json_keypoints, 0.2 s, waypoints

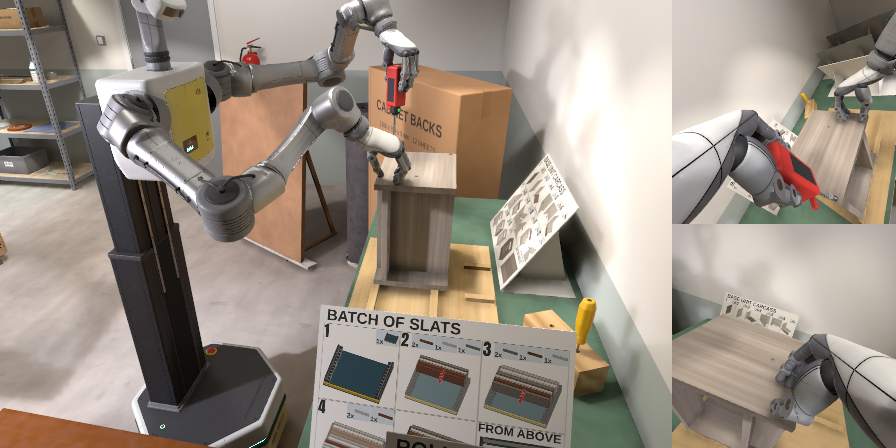R 683 -70 1076, 3 36 -93, 100 -3 3, 24, tips 15 31 134, 24 70 136, 7 71 135, -11 71 131. L 684 153 1248, 3 -2 -100, -82 57 -4, 35, tips 12 -12 136, 26 -63 136, 8 -65 139, -12 -51 130. Base. Camera 807 -1200 1509, -20 87 -45, 98 21 -3
{"right": {"points": [679.2, -113.0, 1188.0, 661.5, -69.8, 1075.3, 705.1, -70.9, 1076.5], "thumb": [15.3, 30.6, 134.4], "index": [24.5, 70.1, 135.8], "middle": [6.6, 70.6, 135.1], "ring": [-11.2, 71.4, 130.8]}, "left": {"points": [680.3, 155.9, 1367.8, 661.3, 168.8, 1246.8, 706.6, 137.2, 1249.0], "thumb": [12.1, -12.4, 136.2], "index": [26.1, -63.0, 136.5], "middle": [7.8, -64.9, 138.9], "ring": [-11.6, -50.8, 130.3]}, "base": [0.0, 0.0, 0.000]}

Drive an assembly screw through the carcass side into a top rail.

{"right": {"points": [682.6, -113.6, 1172.6, 661.4, -68.6, 1061.2, 705.1, -69.7, 1061.1], "thumb": [15.6, 30.4, 134.4], "index": [24.5, 70.3, 135.8], "middle": [6.6, 70.4, 135.3], "ring": [-13.2, 83.6, 135.6]}, "left": {"points": [682.1, 155.3, 1367.7, 668.9, 164.1, 1247.1, 702.1, 140.9, 1248.5], "thumb": [11.2, -59.3, 125.8], "index": [19.7, -34.9, 122.7], "middle": [5.9, -47.6, 131.0], "ring": [-11.5, -49.7, 129.8]}, "base": [-0.1, 0.0, 0.000]}
